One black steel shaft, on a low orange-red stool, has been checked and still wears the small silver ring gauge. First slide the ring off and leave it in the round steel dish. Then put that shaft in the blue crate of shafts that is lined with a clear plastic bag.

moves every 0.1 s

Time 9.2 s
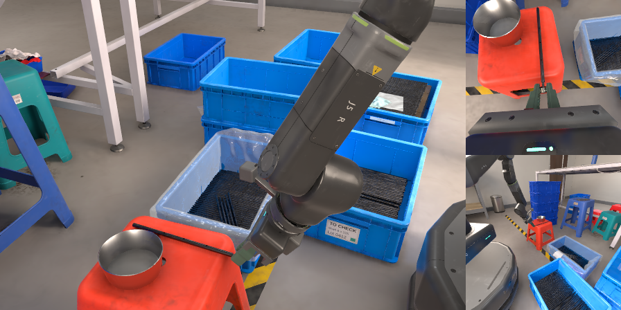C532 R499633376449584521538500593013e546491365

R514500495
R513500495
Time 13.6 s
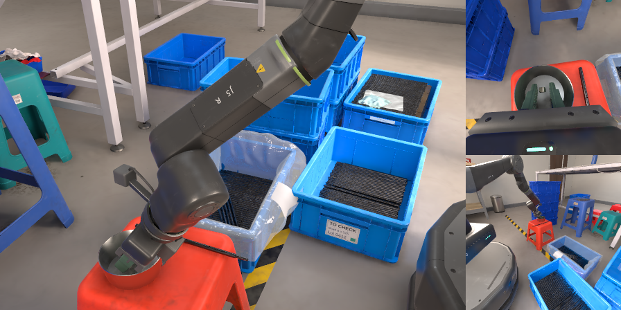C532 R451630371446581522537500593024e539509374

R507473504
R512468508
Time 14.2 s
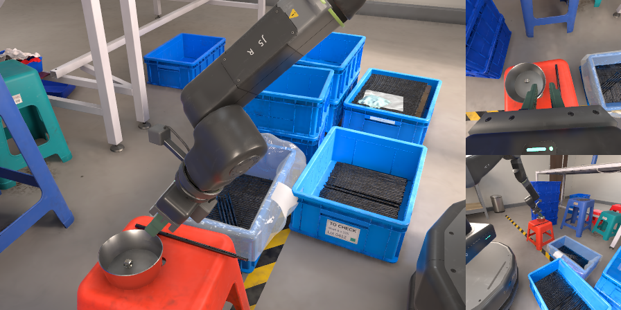C532 R466618380446581522538500593024e545490378

R528500517
R518500511
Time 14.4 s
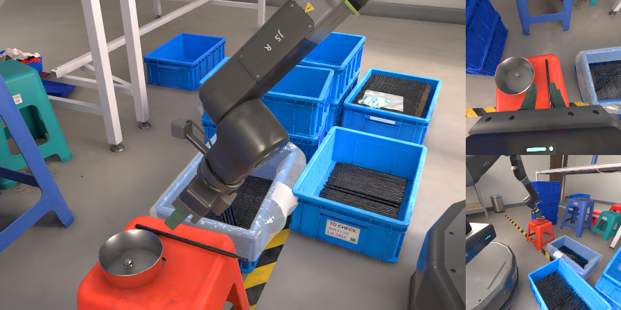C532 R471618383446581522538500593027e547487380

R510500505
hold
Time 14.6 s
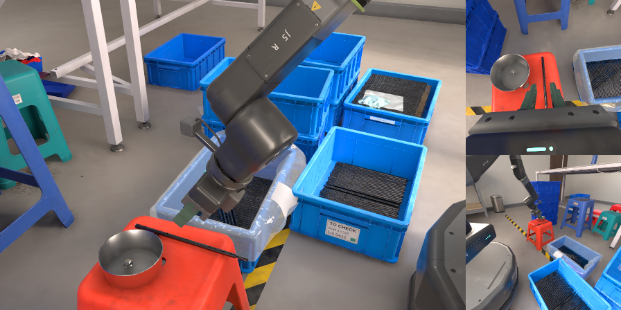C532 R475619385446581522538500593027e547486380

R500499500
hold
hold
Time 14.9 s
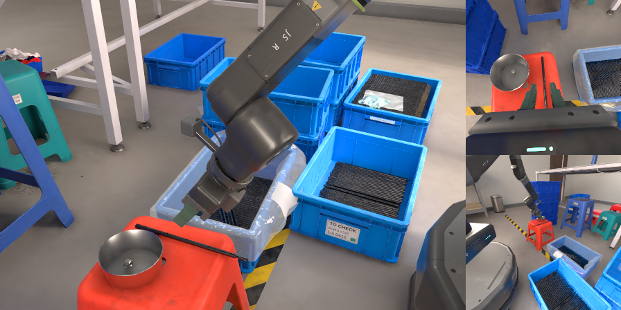C532 R475619385446581522538500592027e547486380

hold
hold
R500508501
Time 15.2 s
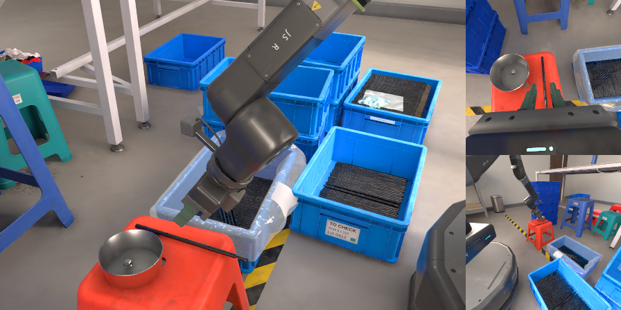C532 R474619385446581522538500592027e547486380

R500518501500500500497
R500525501
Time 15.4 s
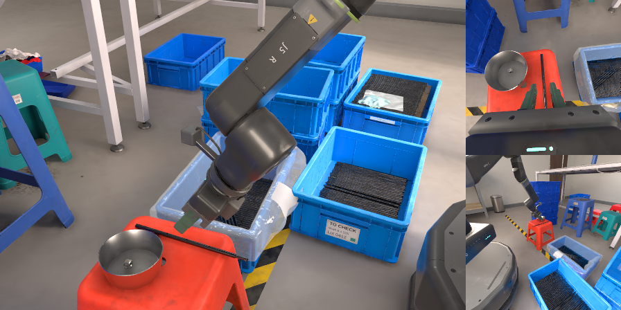C532 R474624386446581522538500592027e546490380

R500526501
R501522500
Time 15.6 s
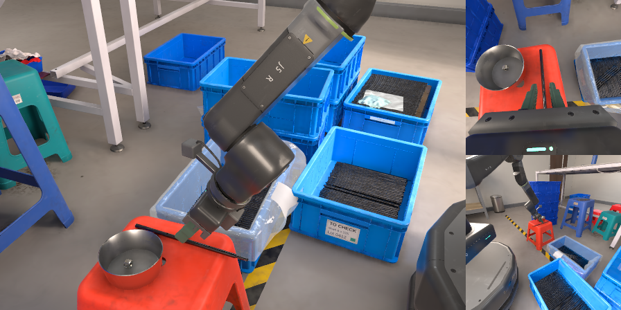C532 R474630386446581522538500592024e543495379

R501515500
R500507500
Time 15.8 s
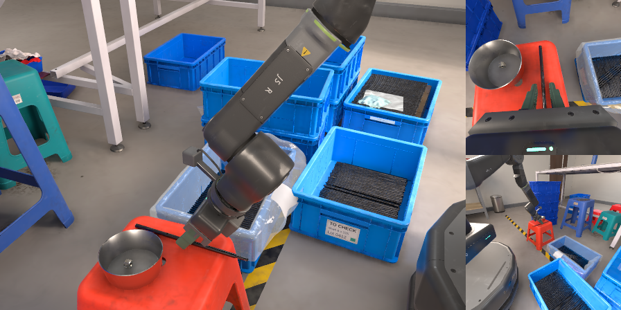C532 R474633386446581522538500592024e542498379

hold
hold
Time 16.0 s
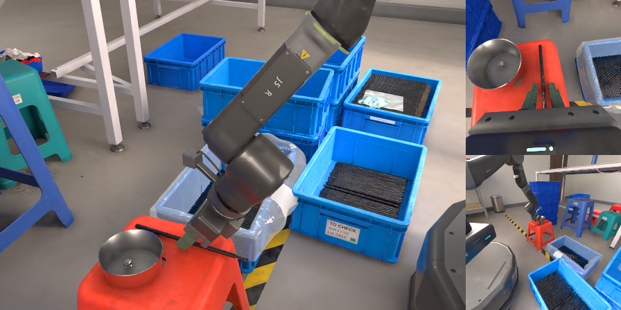C532 R474633386446581522538500592024e542498379

R501498500500500500476
hold
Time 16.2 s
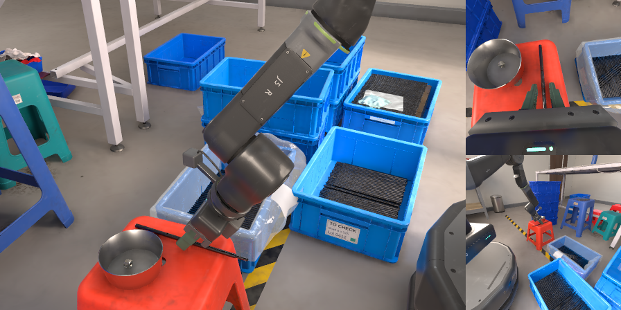C532 R474633386446581522538500592024e542498379

hold
hold
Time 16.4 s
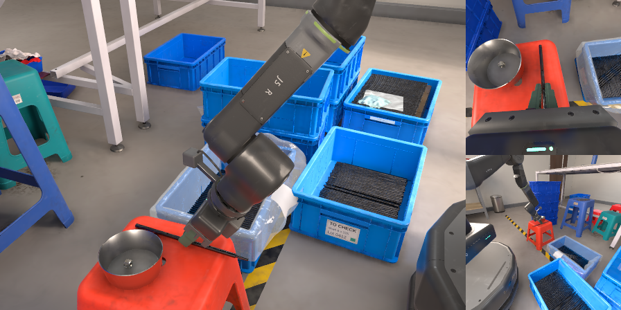C532 R474633386446581522538500592007e542498379

hold
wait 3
R500490500
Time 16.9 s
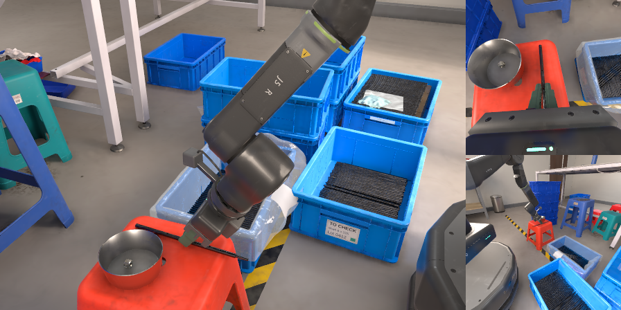C532 R474633386446581522538500592007e542498379

R500478501
R502466509500501501500
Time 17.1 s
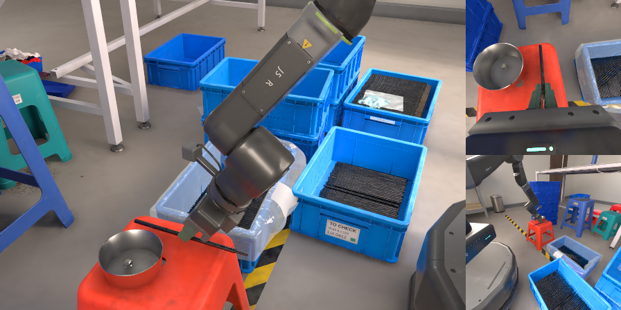C532 R474629386446581522538500592007e544494379

R504461519500502500500
R506471534500506500500
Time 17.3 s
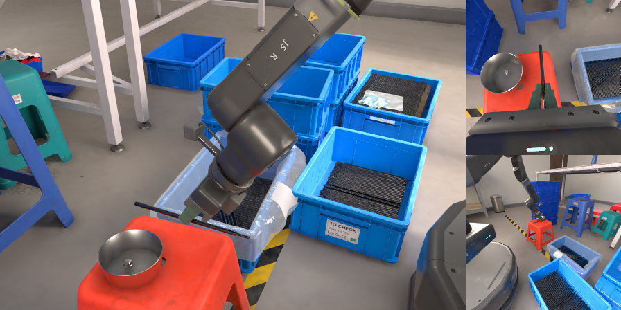C532 R475620390446581523539500592007e547487383

R508486547500509500500
R509496553500509500500
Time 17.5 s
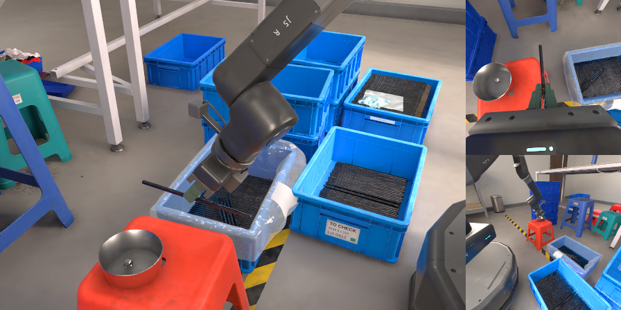C532 R476617397447581526544500590007e549484389

R510499553501509500500
R510500553501510500500
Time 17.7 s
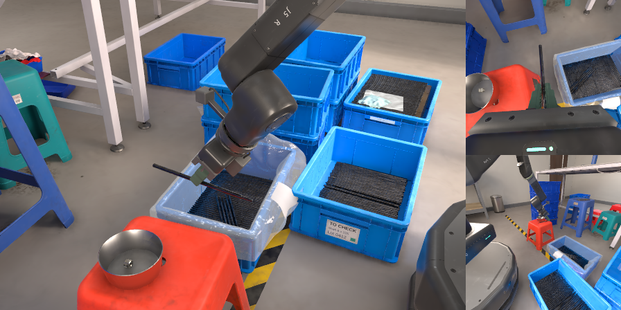C532 R479617412450581530552500586007e550484395

R510499553500510500500
R510499553500509500500
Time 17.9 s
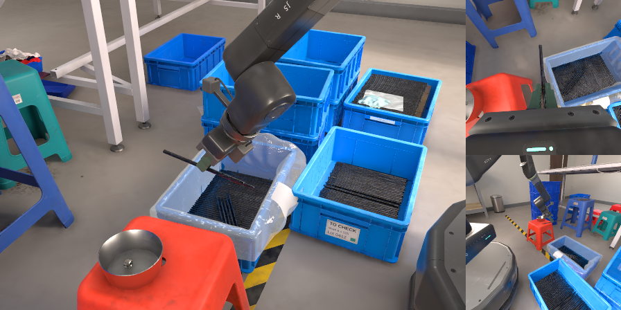C532 R481617424453581534558500581007e551485402

R510499553501509500500
R510499553501509500500
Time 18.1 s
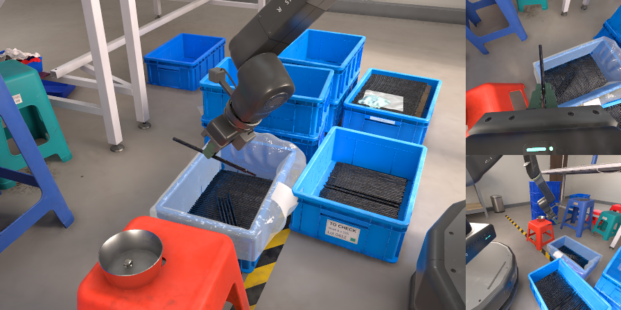C532 R483617433455581537562499578007e552485409

R509499553500509500500
R510499553500509500500
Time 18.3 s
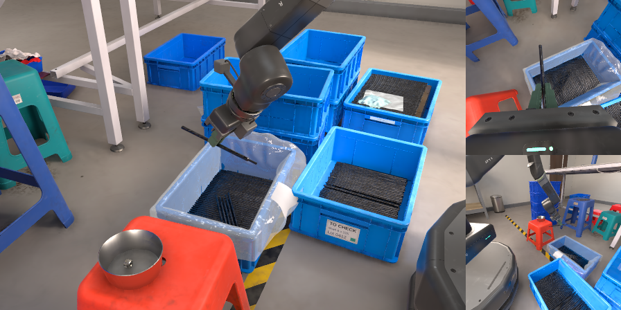C532 R485617448458581540569499573007e554487416

R510499553501509500500
R510499553501509500500
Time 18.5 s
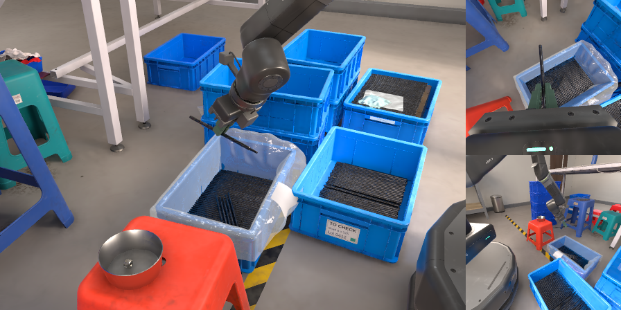C532 R488617459461581544574499568007e557488423

R510499553501510500500
R510498553501510500500
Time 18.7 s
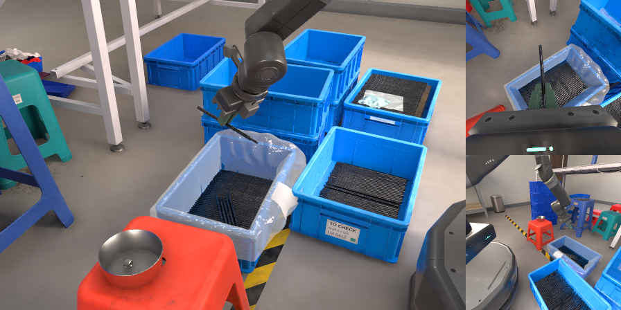C532 R489618468464581546577498564007e559490429

R510498552500509500500
R511499552500509500500
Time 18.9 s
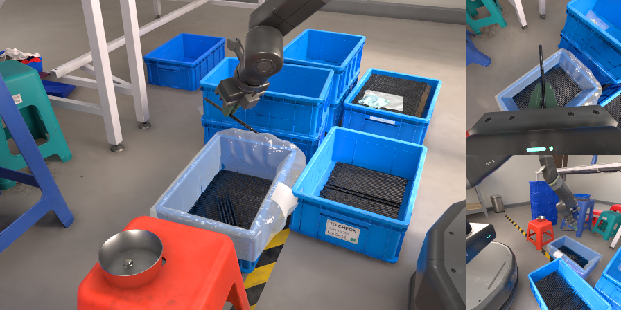C532 R492618483469581549583498556007e561493435

R510499549501508500500
R508499538501507500500
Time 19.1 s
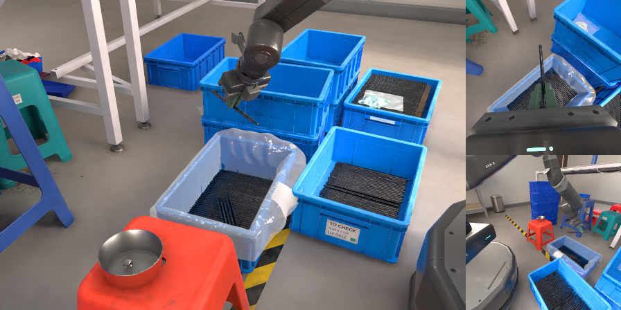C532 R494618494472581551586498551007e564496440

R505498526501505501500
R502498513
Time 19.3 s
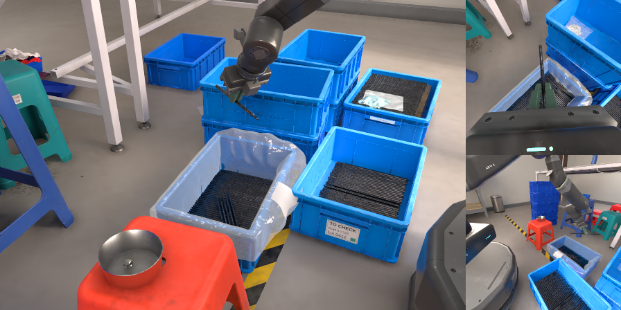C532 R496618500474581552588498547007e565498443

hold
R500498500500500500500
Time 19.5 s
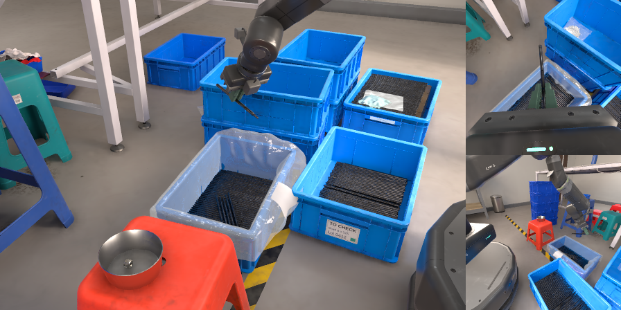C532 R496618501474581553588498547007e565498443

hold
hold
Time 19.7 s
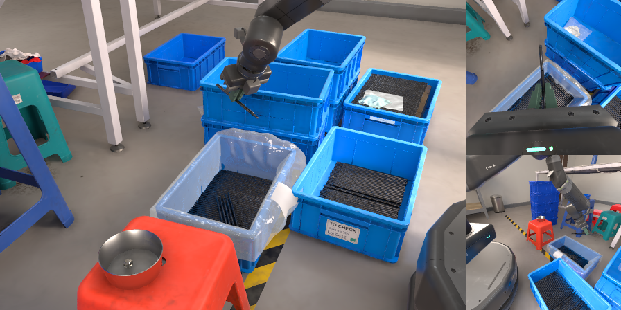C532 R496618501474581553588498547007e565498443

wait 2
R501500500
R501505500e500507500
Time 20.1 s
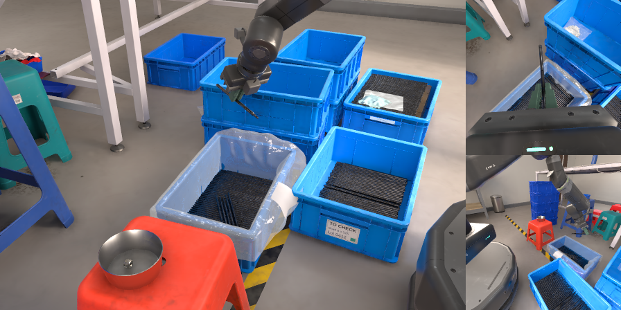C532 R496618501474581553588498547007e565498443

R501509500e500511500
R500507499e500509500
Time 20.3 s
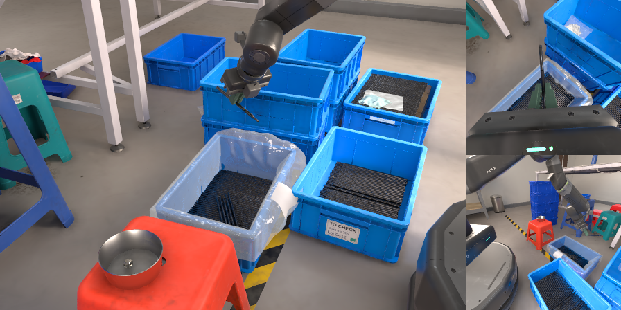C532 R496620501474581553588498547007e565501443

hold
hold
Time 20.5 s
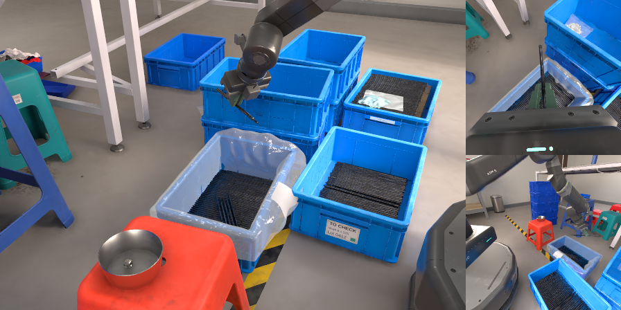C532 R496621501474581553588498547007e565502443

R501499500
hold
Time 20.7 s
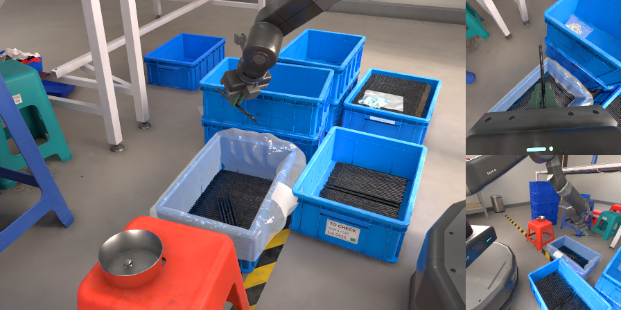C532 R496621501474581553588498547007e565502443

hold
hold
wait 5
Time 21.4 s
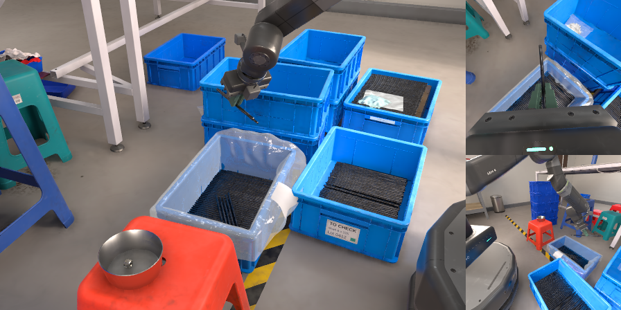C532 R496621501474581553588498547007e565502443

R500508500
R500518500
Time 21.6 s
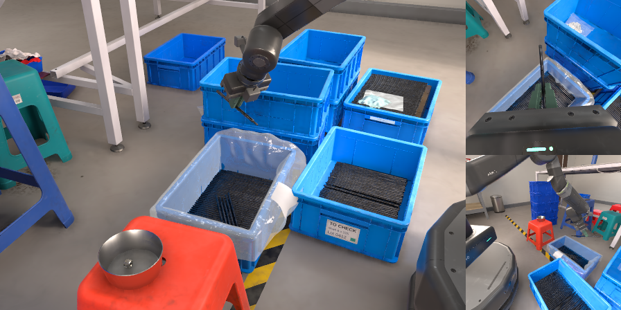C532 R496624501474581553588498547007e565503443

R501526500
R501529500
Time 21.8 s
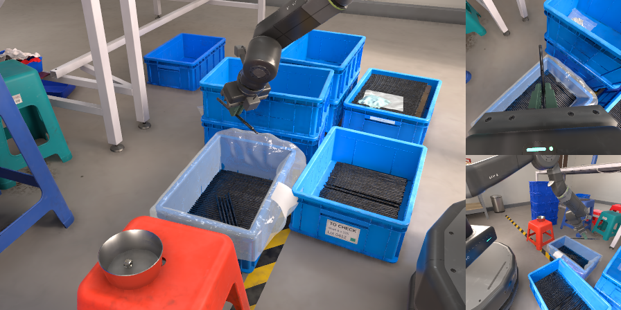C532 R496630501474581553588498547007e563508444

R501532499
R501532499
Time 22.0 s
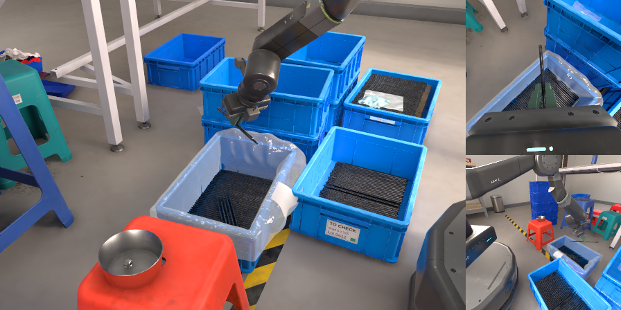C532 R496638501474581553588498547007e562514445

R500531499
R500530500
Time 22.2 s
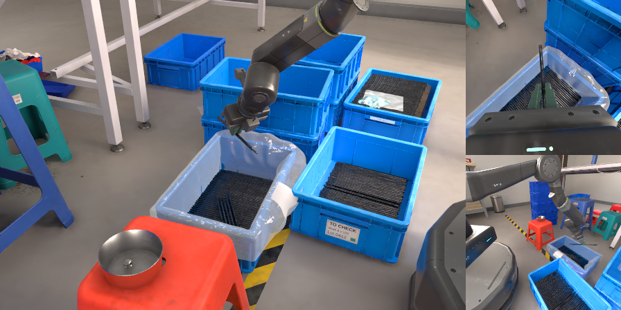C532 R496643501474581553588498547007e561520446

R500531500
R500531500
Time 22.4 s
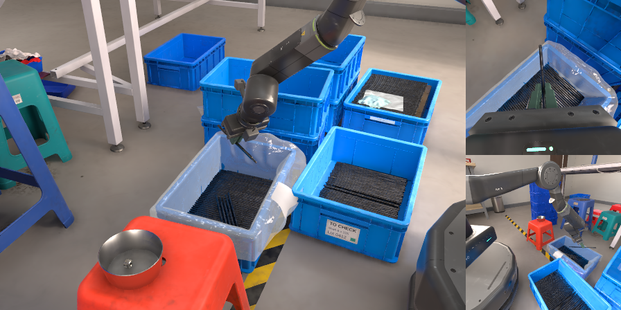C532 R496652501474581553588498547007e560527446

R501531499
R501531499
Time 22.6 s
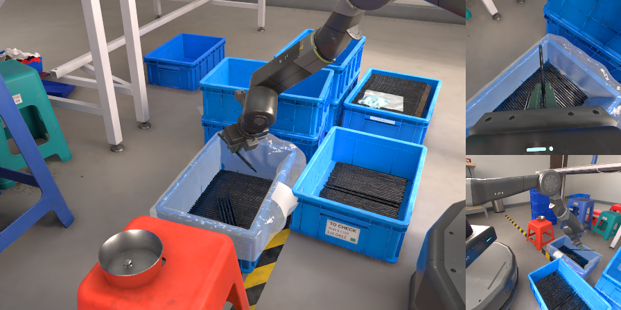C532 R496659501474581553588498547007e560533446

R500531500
R500531500
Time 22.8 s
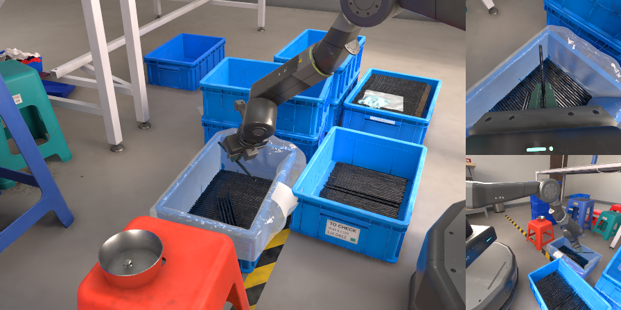C532 R496667501474581553588498547007e560541446

R501531500
R501531500
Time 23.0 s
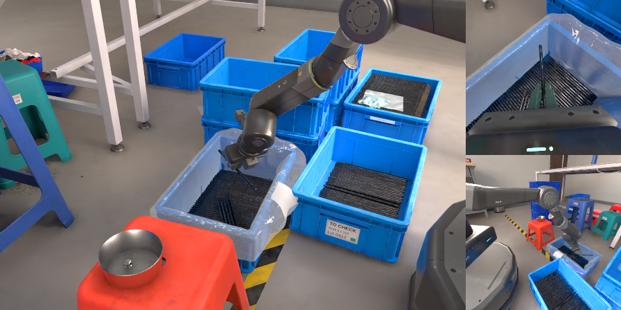C532 R496674501474581553588498547007e560548446

R500531500
R500531500
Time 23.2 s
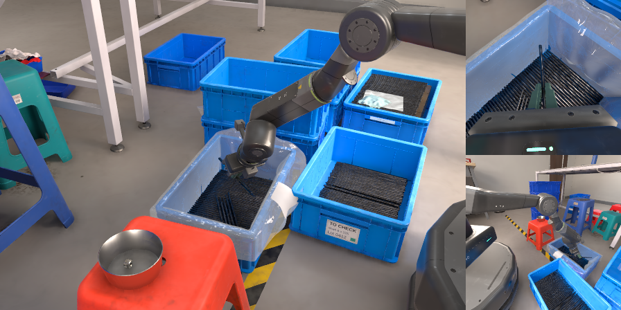C532 R496681501474581552588498547007e561556446

R500530499
R500527499
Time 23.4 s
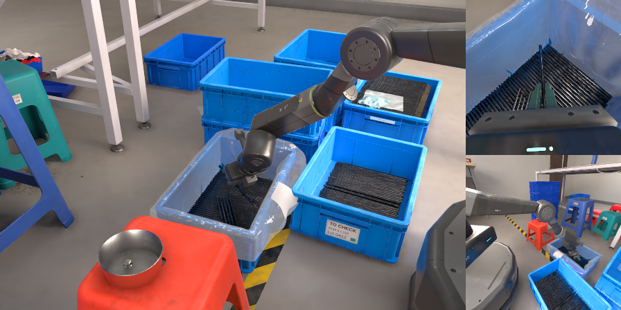C532 R496688501474581552588498547007e563565444

R501520500
R501513500
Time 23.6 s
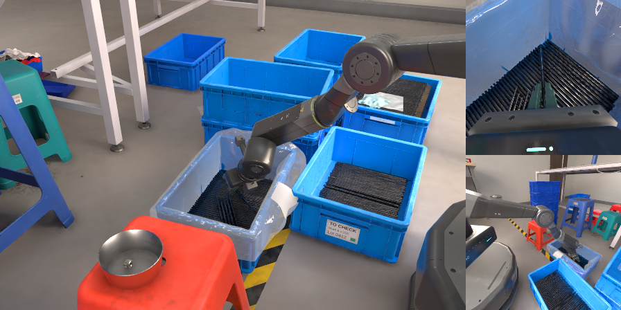C532 R496692501474581553588498547007e564572443

R500505500
hold
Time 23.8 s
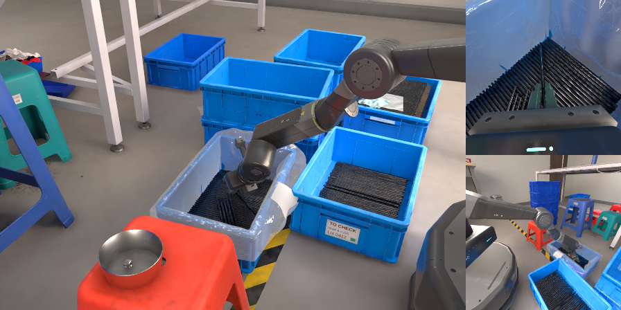C532 R496694501474581553588498547007e565574443

hold
R500499500
hold
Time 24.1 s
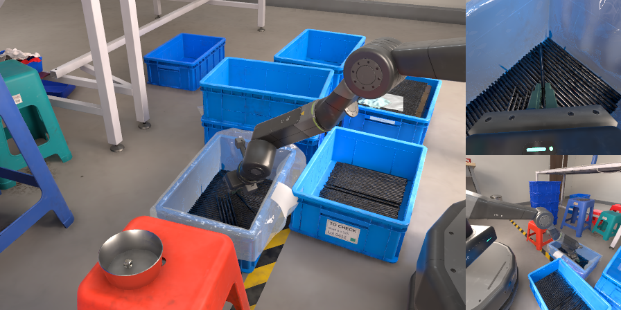C532 R496694501474581553588498547007e565574443

R500499500500500500511
hold
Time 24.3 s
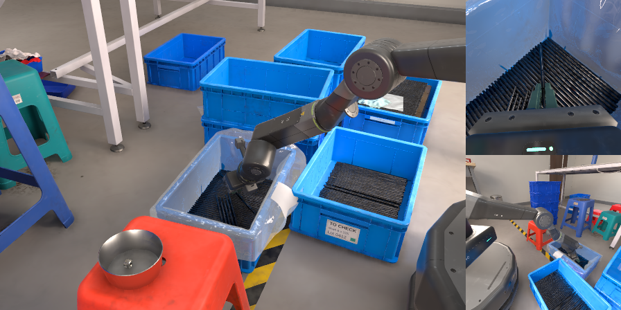C532 R496694501474581553588498547007e565575443

hold
hold
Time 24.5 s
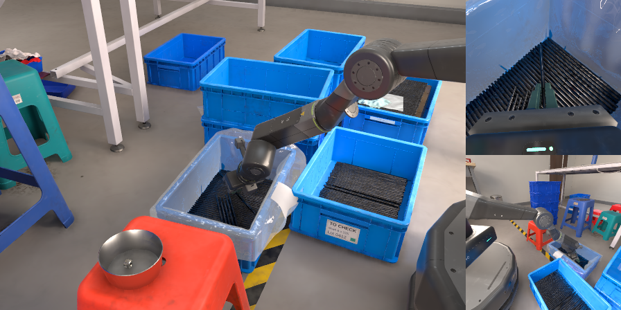C532 R496694501474581553588498547017e565575443

hold
hold
R500497500
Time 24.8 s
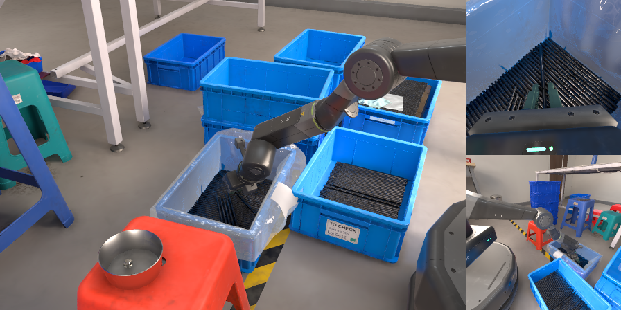C532 R496694501474581553588498547018e565575443

R500491500
R500483500
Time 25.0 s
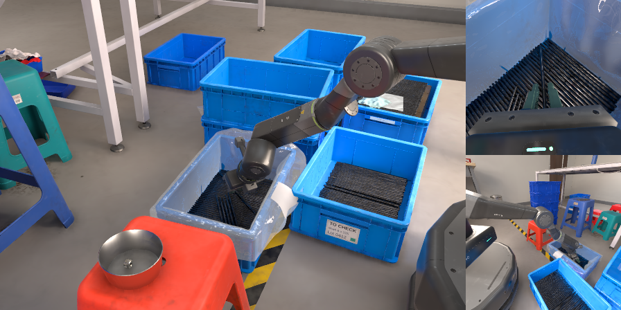C532 R496692501474581553588498547018e565572443

R500471500
R500460500500500500503
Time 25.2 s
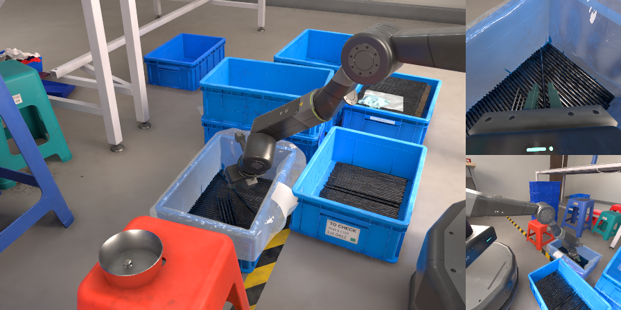C532 R496689501474581553588498547018e563565445

R500453500
R501451499500500500508
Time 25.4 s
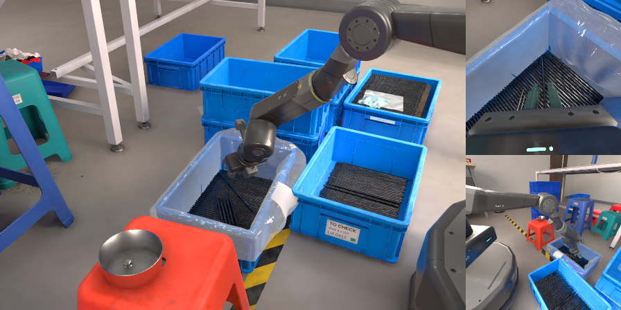C532 R496676501474581553588498547018e561553446

R501450499
R501450498500500500535
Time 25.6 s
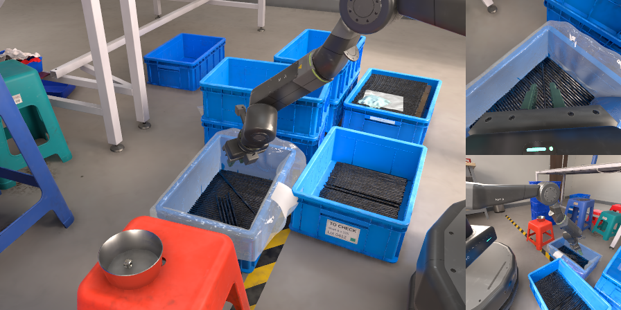C532 R496665501473581553588498547026e560541446

R503451495
R504454492500500500519
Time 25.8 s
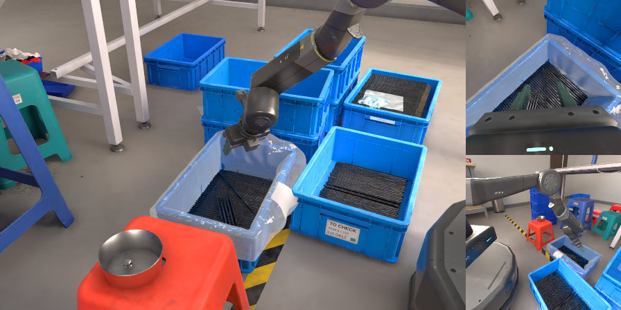C532 R496657501473581553588498547053e560530446

R503464493
R503476495
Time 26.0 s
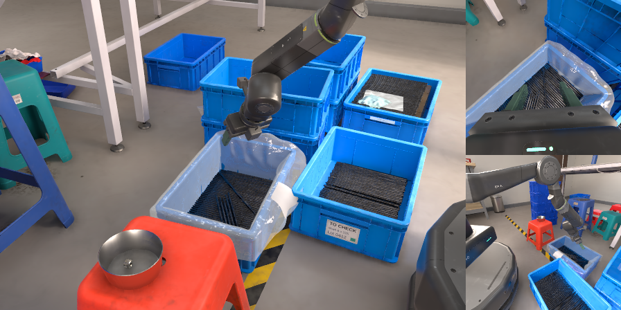C532 R497646499473581553588498547065e560521445

R502488498
hold
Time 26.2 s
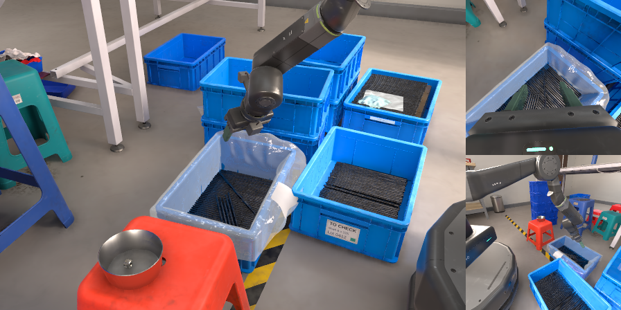C532 R498644498473581553588498547065e560518444

hold
hold
